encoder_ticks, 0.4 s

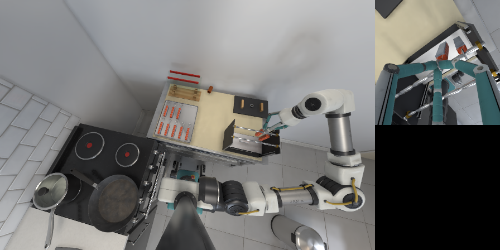R joints 142 78 -108 99 -72 112 5, 421 -401 243, 2 9 -100, -94 -33 -5, 0, tips 0 -5 199, 5 3 199, -5 3 199. Torso joints 274. Camera 120 -3 912, 36 6 -93, 14 -99 -1
3661,2936,821,3174,1228,3326,2105,0,0,-5,199,5,3,199,-5,3,199,274

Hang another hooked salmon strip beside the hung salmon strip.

3662,2965,827,3211,1226,3330,2119,0,0,-1,198,0,1,197,-1,0,197,274
